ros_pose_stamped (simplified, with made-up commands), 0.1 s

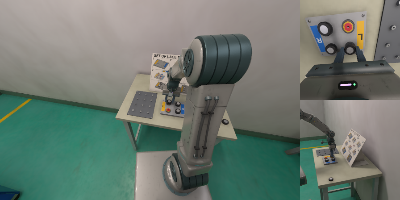R 475 -12 43, 0 -1 -100, 23 97 -1, 35. Base. Camera 2 147 582, 67 -3 -74, -4 -100 0
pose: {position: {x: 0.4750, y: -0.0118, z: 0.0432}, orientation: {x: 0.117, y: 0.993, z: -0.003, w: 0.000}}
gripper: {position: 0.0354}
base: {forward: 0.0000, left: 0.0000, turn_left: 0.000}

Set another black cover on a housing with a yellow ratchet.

pose: {position: {x: 0.4751, y: -0.0117, z: 0.0361}, orientation: {x: 0.117, y: 0.993, z: -0.003, w: 0.000}}
gripper: {position: 0.0297}
